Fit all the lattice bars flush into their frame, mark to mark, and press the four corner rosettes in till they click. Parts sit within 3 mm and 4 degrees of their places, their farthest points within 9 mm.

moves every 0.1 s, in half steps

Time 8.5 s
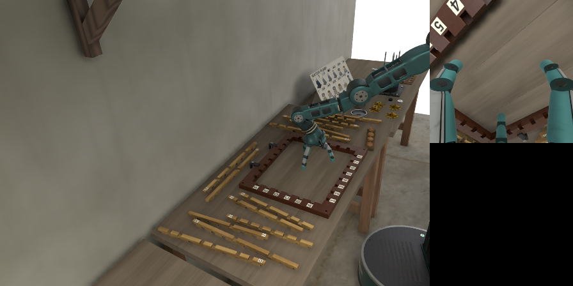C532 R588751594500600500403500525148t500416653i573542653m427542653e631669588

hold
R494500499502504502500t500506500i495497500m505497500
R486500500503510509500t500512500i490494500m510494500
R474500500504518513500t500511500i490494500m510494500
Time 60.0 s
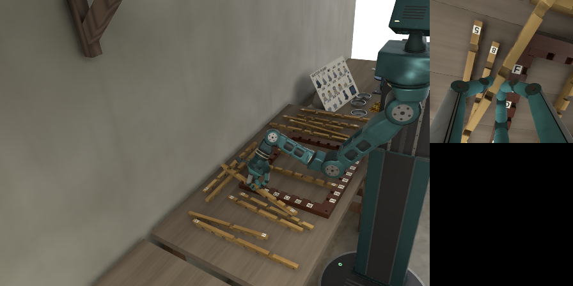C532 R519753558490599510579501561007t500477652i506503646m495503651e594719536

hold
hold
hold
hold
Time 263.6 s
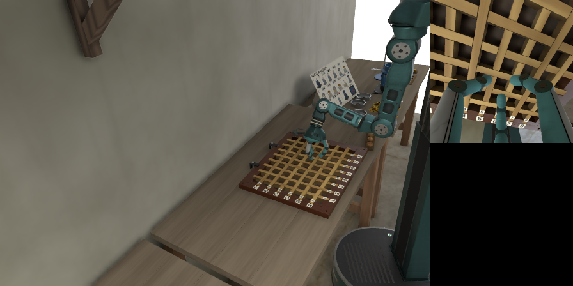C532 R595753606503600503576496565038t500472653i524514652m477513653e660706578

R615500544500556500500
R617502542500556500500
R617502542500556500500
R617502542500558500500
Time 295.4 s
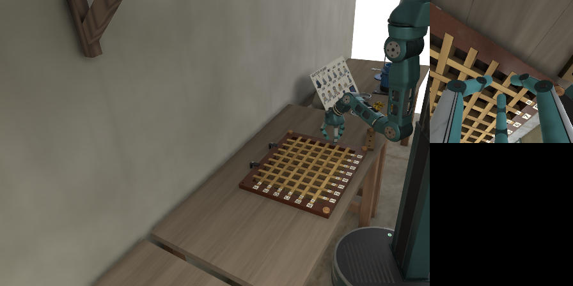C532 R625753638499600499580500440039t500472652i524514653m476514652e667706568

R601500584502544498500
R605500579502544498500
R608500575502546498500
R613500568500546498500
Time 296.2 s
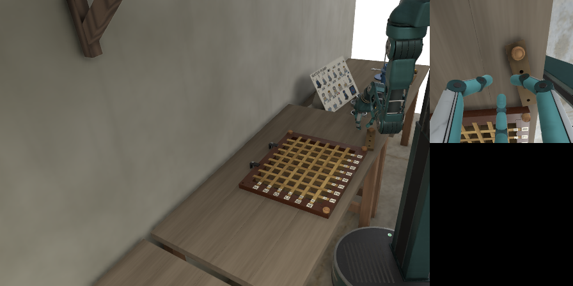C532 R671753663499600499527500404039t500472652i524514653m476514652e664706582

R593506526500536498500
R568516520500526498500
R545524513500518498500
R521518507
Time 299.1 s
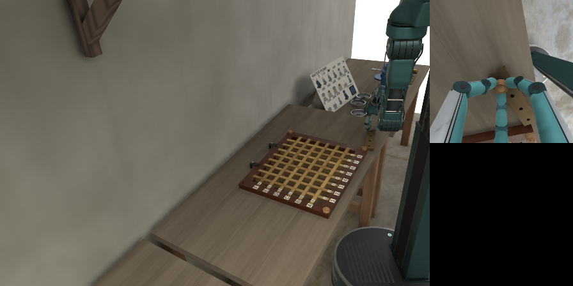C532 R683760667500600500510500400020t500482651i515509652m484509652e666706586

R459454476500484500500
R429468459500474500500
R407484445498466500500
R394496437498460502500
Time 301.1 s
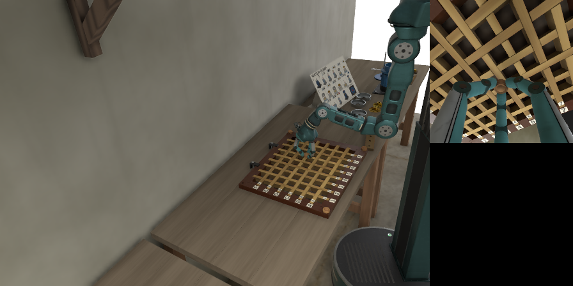C532 R583753607501600500599499485020t500482651i515509652m484509652e657706578

R387498434498458502500
R386498436498458502500
R386498436498458502500
R388498437500460502500
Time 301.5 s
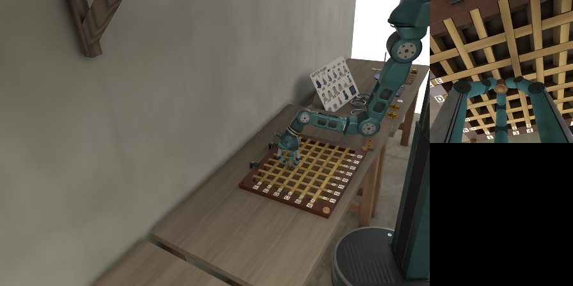C532 R558753592501600500598499519020t500482651i515509652m484509652e638703581

R392498439500460502500t500529482i462479467m538478465
R405498447500464502500
R418498453498470502500
R437498464498476502500
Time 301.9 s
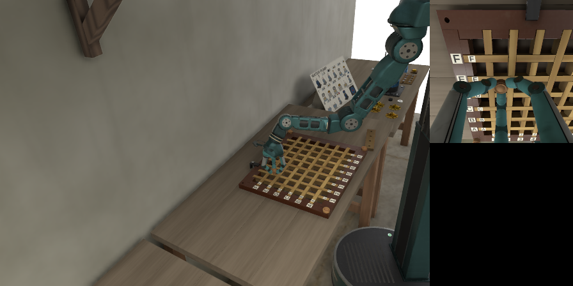C532 R538753581501600500590499543020t500481651i515509652m484509652e619694581

R453498475498482502500
R474498486i462480467
R491500495500498502500
Ri462480467
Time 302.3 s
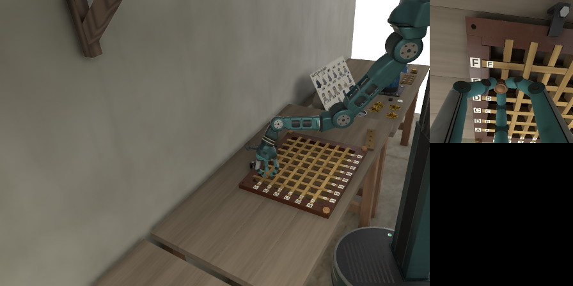C532 R531753577501600500587500550020t500481651i515509652m484509652e612690580

Ri462480467
Ri462480467
Ri462480467
R500500502i462480467
Ri462480467
R500500502i462480467
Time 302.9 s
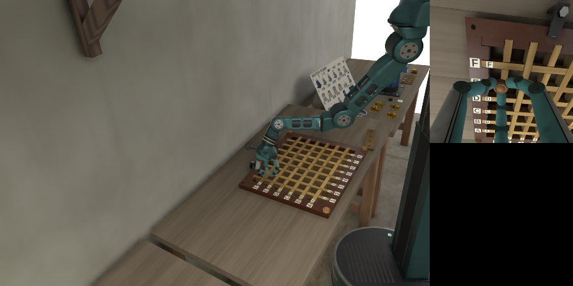C532 R532753577500600500587500550020t500481651i515509652m484509652e612690580

Ri462480467
Ri462480467
Ri462480467
Ri462480467 B504500500
Ri462480467m539478465 B516500500
Ri462480467m539478465 B533500501
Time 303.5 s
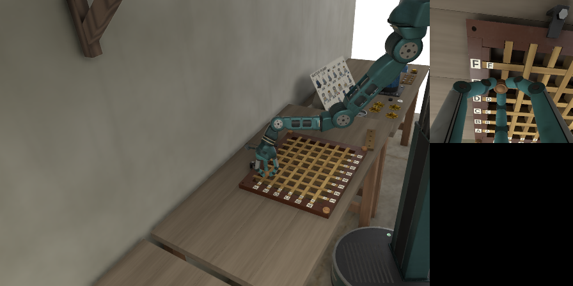C532 R530752577500600500587500550020t500481651i515509652m484509652e610690580

Ri462480467m539478465 B547500502
Ri462480467m539478465 B554500502
Ri462480467m539478465 B552500502
Ri462480467m539478465 B543500502
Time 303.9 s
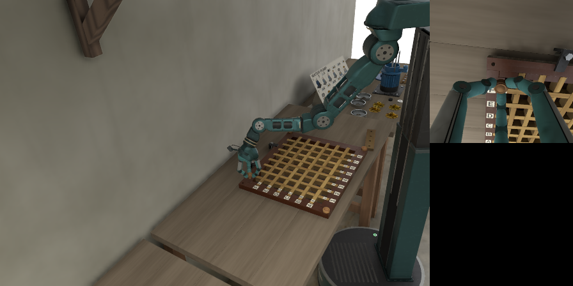C532 R511753579500600500586500550020t500481651i515509652m484509652e590690582

Ri462480467m539478465 B528500502
Ri462480467m539478465
Ri462480467m539478465
Ri462480467m539478465
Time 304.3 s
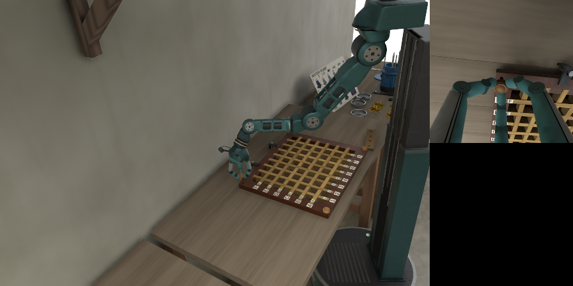C532 R502753579500600500586500551020t500481651i515509652m484509652e583690583

Ri462480467m539478465
Ri462480467m539478465
Ri462480467m539478465
Ri462480467m539478465
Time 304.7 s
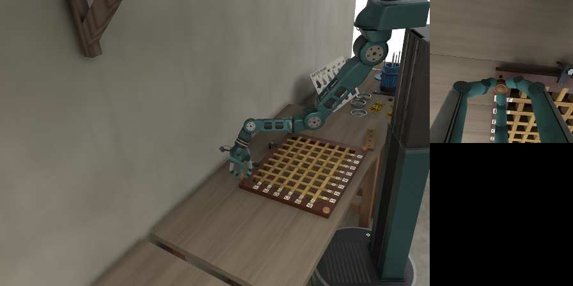C532 R502753579500600500586500551020t500481651i515509652m484509652e583690583

Ri462480467m539478465
Ri462480467m539478465
Ri462480467m539478465
Ri462480467m539478465
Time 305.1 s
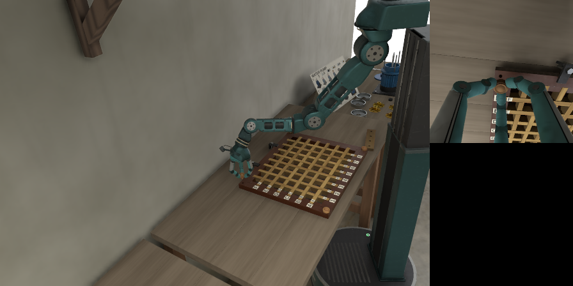C532 R502753579500600500586500551020t500481651i515509652m484509652e583690583

R498512500i462480467m539478465
R498524498i462480467m539478465
R501520496i462480467m539478465
R500508498i462480467m539478465
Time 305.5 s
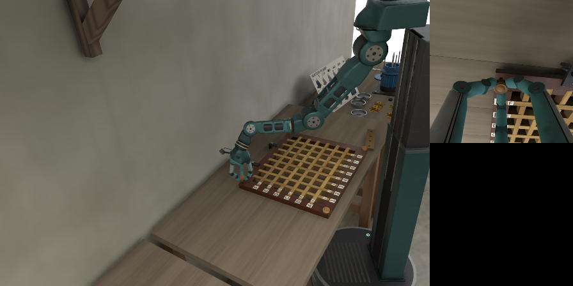C532 R502756579500600500586500551020t500481651i515509652m484509652e582689583

Ri462480467m539478465
R500500500i462480467
Rt500528483i462481467
Ri462481467
Ri462481467
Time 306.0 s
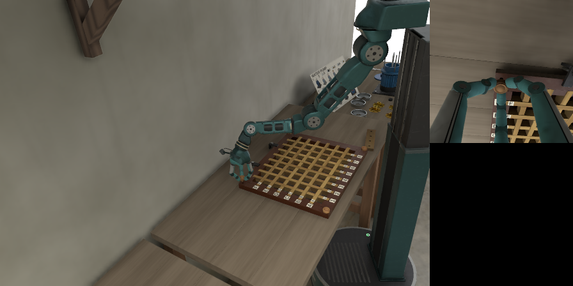C532 R502756579500600500586500551020t500481651i515509652m484509652e583689583

Ri462481467
Ri462481467
Ri462481467
Ri462481467m539478464
Ri462481467m539478464
Ri462481467m539478464
Ri462481467m539478464
Ri462481467m539478464
Ri461481467m539478464
Rt500526485i464482471m537480468
R500506500t500523488i467484475m534481473
R500510500t500521489i469486478m531483476
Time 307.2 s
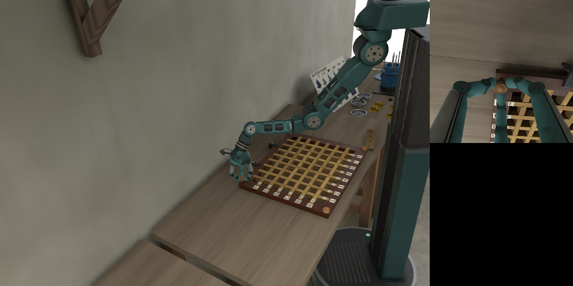C532 R502757579500600500586500551020t500481651i515509652m484509652e582689583

R500514500t500519490i471487480m530484478
R500514502t500518491i473488482m528485480
Rt500517492i474489483m527485481
Ri474489484m527486481
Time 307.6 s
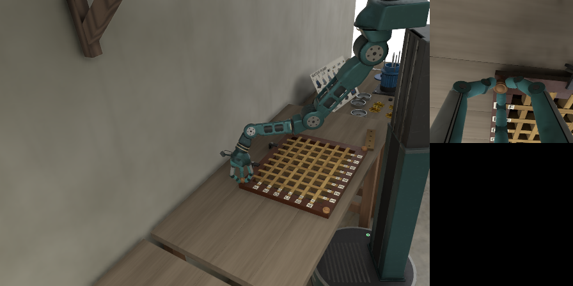C532 R502759579500600500586500551020t500481652i515509652m484509652e582689583

Rt500516492i475489484m526486482
Ri475490485m525486482
R500502500t500511495i483493491m518491490
R500508500t500503499i496498498m505498498
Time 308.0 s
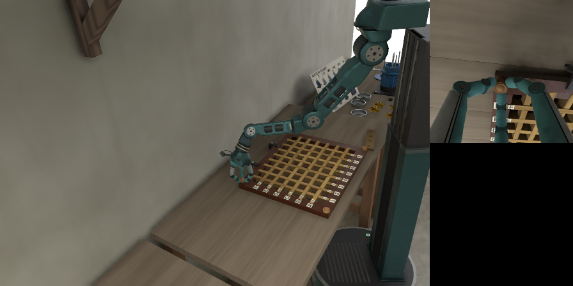C532 R502759579500600500586500551021t500480652i515509652m484509652e582689583

R500514500t500499500i501500500m500500501
R498512500t500499500m499500500
Rt500498500i501501500m499501500
R500502500t500498499i501501499m499501499
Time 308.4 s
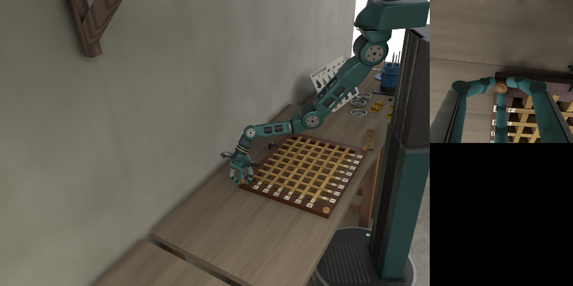C532 R502761579500600500586500551026t500478652i517510652m481511653e581688583

hold
R502498500
R500494500t500502501i501501500
R502484498t500508502i501501501m499500501
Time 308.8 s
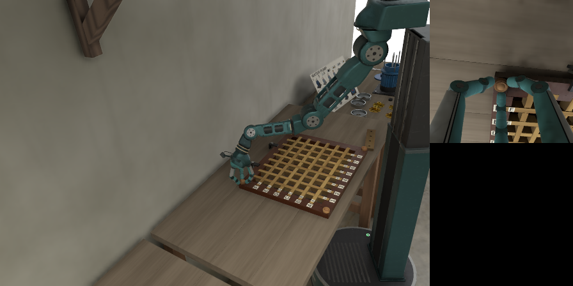C532 R502761579500600500586500551027t500478652i518511652m481511652e582689583

R503480496t500503499i494496498m507496498
R503484496t500499500i501500500m500500501
Rt500503500i497498500m504498500
R500506500t500503501i498499501m503499501
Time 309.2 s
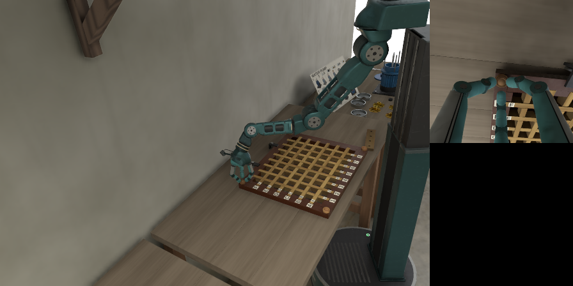C532 R503758578500600500586500551021t500482652i516509652m484509652e583690582

R500516502t500504500
R500520502t500505498i495497498m506496497
R500518500t500512495i487492493m514492492
R502516500t500507497i493496496m508495496
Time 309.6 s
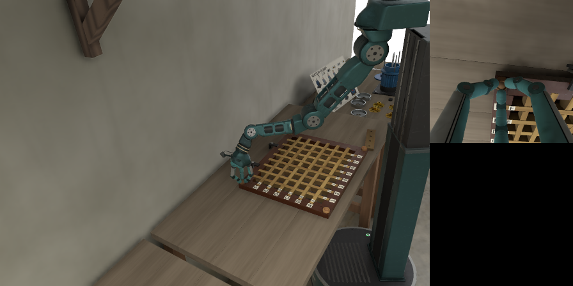C532 R502760579499600500586501551014t500486652i514508652m487508651e582689583

Rt500504499i495497498m505497498
hold
hold
R502502500t500504498
R502490500t500503498i496498498m504498498
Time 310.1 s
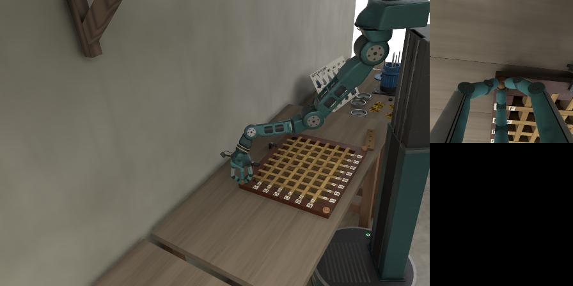C532 R502760578499600500586501551014t500485652i514508651m487508652e582689583

R504474499t500501499i499499499m501499499
R510458500t500497501i501501500m498501500
R524442500t500490502i509505502m491505502
R540430500t500485502i513508502m487508502
